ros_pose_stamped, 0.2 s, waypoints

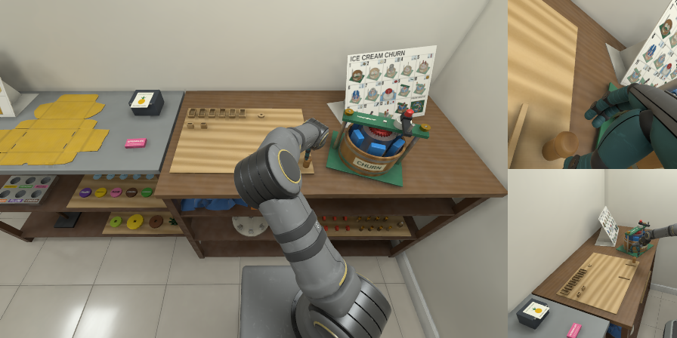R 570 -47 930, 0 0 -100, 87 -50 0, 46, tips 13 10 105, 20 69 105, 6 68 105. Base. Head 0 52. Camera 15 159 1543, 61 0 -79, 0 -100 0
pose: {position: {x: 0.5702, y: -0.0473, z: 0.9297}, orientation: {x: -0.865, y: -0.502, z: 0.000, w: 0.000}}
gripper: {position: 0.0459}
thumb: {thumb_x: 0.0126, thumb_y: 0.0100, thumb_z: 0.1047}
index: {index_x: 0.0200, index_y: 0.0686, index_z: 0.1052}
middle: {middle_x: 0.0058, middle_y: 0.0683, middle_z: 0.1052}
base: {forward: 0.0000, left: 0.0000, turn_left: 0.000}
head: {pan: -0.001, tilt: 0.909}

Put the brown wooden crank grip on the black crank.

pose: {position: {x: 0.5700, y: -0.0485, z: 0.9115}, orientation: {x: -0.865, y: -0.502, z: 0.000, w: 0.000}}
thumb: {thumb_x: 0.0127, thumb_y: 0.0104, thumb_z: 0.1046}
index: {index_x: 0.0199, index_y: 0.0684, index_z: 0.1059}
middle: {middle_x: 0.0057, middle_y: 0.0684, middle_z: 0.1059}
base: {forward: -0.0001, left: 0.0000, turn_left: 0.000}
head: {pan: -0.003, tilt: 0.908}
